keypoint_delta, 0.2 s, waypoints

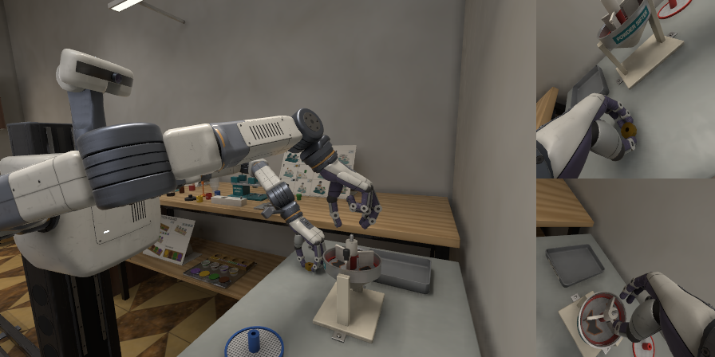R 171 184 547, 0 100 0, 100 0 -10, 38, tips 15 20 124, 24 73 126, 6 73 125, -9 40 66, -21 39 59. L 108 376 735, 0 100 0, -82 0 58, 21, tips 15 -29 124, 25 -65 125, 6 -64 125, -10 -43 56, -22 -42 51. Base. Camera 393, -1 15 99, 100 4 0

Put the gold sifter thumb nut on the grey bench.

R501523498495501501504501500t500499500i500500500m500500500r500500500l500500500 L500501500504499497496499503t500501500i500499500m500499500r500500500l500500500 B500500500
